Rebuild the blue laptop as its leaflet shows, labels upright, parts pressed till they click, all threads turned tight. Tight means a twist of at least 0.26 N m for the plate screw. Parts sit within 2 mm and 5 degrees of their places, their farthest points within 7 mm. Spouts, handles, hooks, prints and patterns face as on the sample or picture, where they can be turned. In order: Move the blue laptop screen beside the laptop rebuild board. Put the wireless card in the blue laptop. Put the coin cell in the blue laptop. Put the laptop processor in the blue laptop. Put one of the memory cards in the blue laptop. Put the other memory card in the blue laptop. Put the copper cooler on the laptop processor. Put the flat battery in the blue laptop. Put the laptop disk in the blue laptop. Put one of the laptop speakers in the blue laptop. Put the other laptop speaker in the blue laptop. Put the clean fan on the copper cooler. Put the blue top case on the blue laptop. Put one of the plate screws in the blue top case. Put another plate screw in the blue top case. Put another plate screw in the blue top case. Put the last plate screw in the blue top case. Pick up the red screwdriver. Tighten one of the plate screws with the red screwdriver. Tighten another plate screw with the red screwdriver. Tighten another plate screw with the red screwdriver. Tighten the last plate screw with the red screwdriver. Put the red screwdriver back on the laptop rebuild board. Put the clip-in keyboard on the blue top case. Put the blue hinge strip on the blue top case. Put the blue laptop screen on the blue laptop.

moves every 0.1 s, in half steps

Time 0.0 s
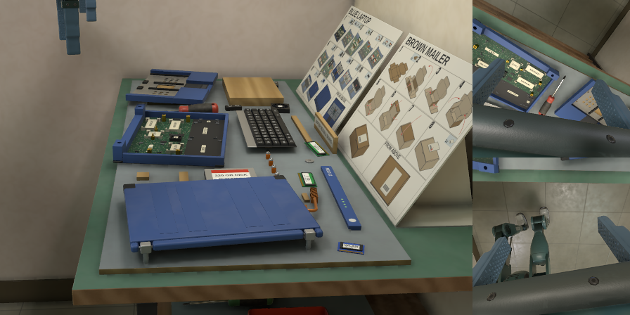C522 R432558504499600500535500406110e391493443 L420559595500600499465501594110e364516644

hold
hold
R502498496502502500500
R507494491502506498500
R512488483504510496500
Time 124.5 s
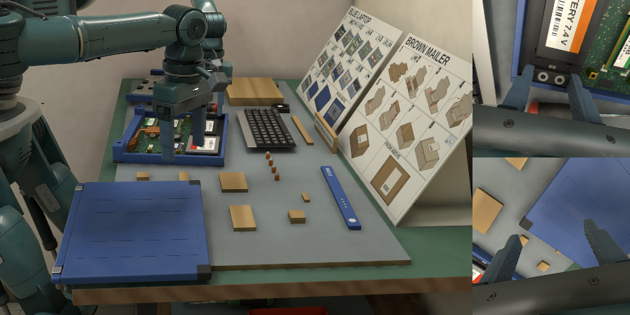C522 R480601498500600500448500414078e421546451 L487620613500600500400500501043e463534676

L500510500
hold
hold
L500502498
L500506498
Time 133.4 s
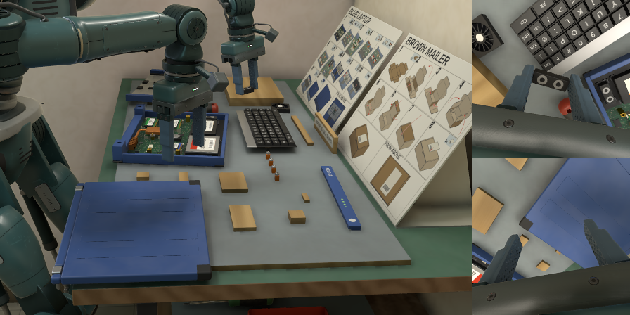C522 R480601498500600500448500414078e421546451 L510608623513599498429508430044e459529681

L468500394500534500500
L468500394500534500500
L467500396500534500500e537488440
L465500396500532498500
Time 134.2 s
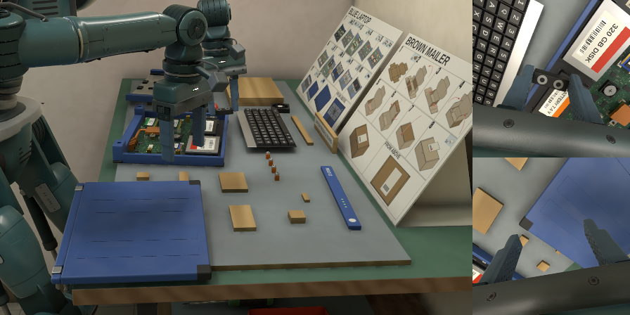C522 R480601498500600500448500414078e421546451 L496608578512599492405509471044e474527653

L465500396500528498500
L467500396500526500500
L467504398498524500500
L470518406498522500500
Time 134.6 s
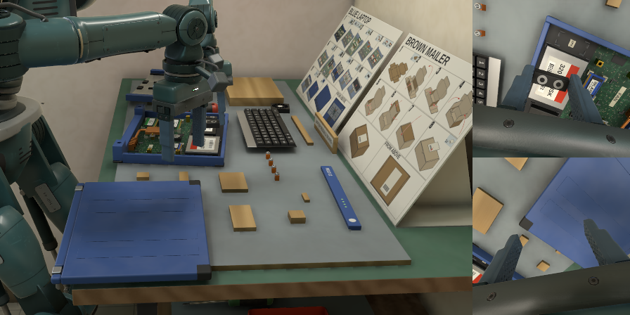C522 R480601498500600500448500414078e421546451 L489609555511599490401510489044e478528633

L475532421498520498500
L485544452500512498500
L496546483500506500500
L500530500
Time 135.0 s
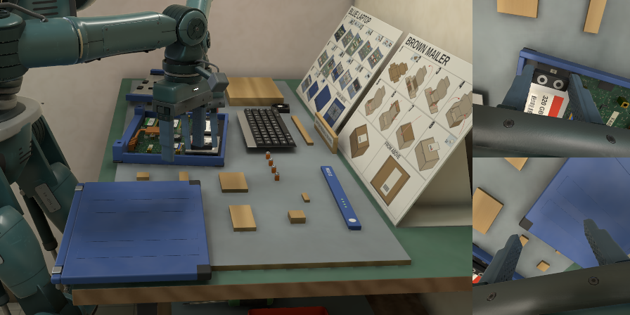C522 R480601498500600500448500414078e421546451 L487618547510599489401510498044e478534622

hold
hold
hold
L500508504499498506500
L499514506501494510500
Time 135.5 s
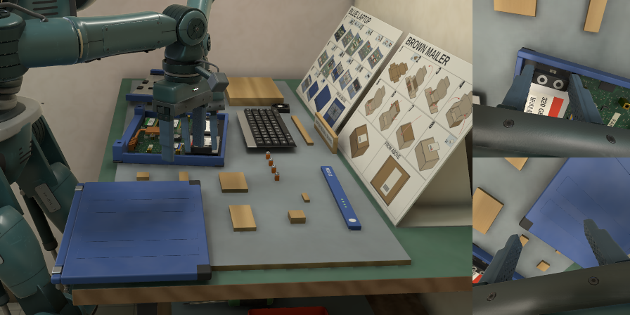C522 R480601498500600500448500414078e421546451 L487618547509599489400509497044e478536623

L500516504501496508500
L500514500
L500510500
hold
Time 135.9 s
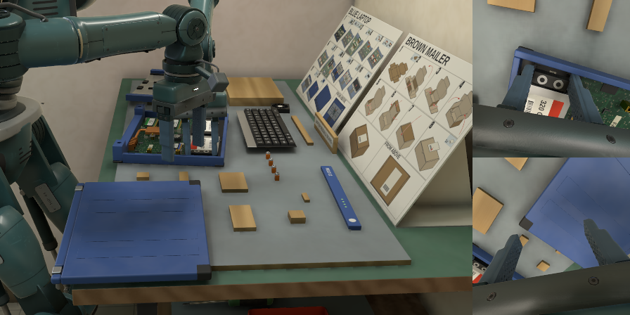C522 R480601498500600500448500414078e421546451 L487621548506599490400505495044e478538622

hold
hold
L498502500
L498504498
L498506498
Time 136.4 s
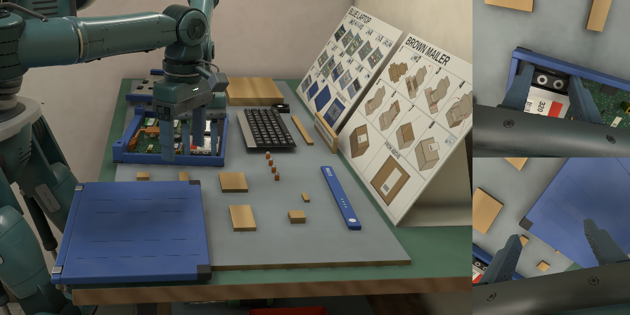C522 R480601498500600500448500414078e421546451 L486622547506599490400505495044e478539622

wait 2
L500502500500498500510
L500500500500498500509
hold
L500498500
L500494500
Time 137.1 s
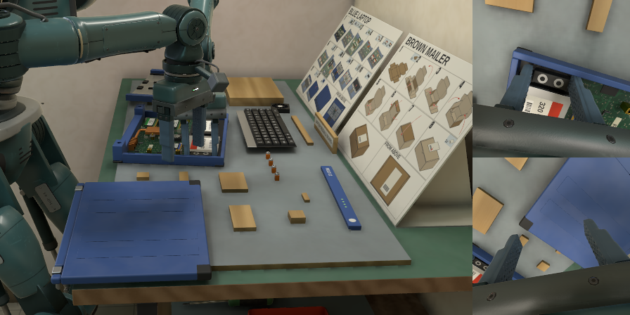C522 R480601498500600500448500414078e421546451 L486622548506599490400505495051e478539622

L500490500
L500486498
L500488498e498484496
Re500494500 L500492498e498486496
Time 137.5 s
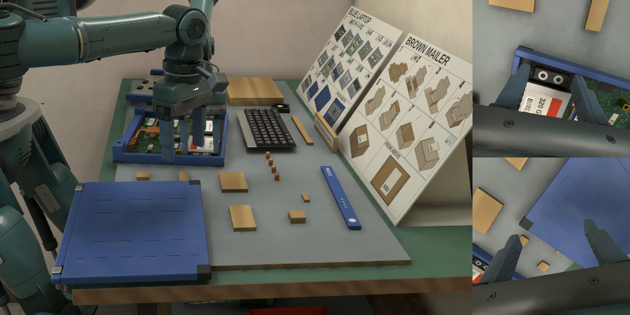C522 R480601498500600500448500414078e421547451 L486620547506599489400505495053e478537622

Le500496500
hold
hold
L502504504511500505470
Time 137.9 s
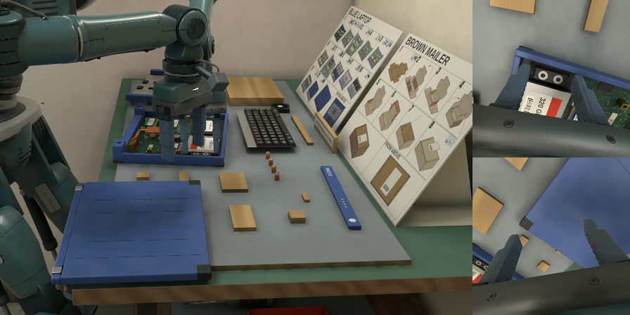C522 R480601498500600500448500414078e421546451 L486619547506599489400505495053e478536622

L501506508521500510500
L498504504515500510500
hold
L500500502
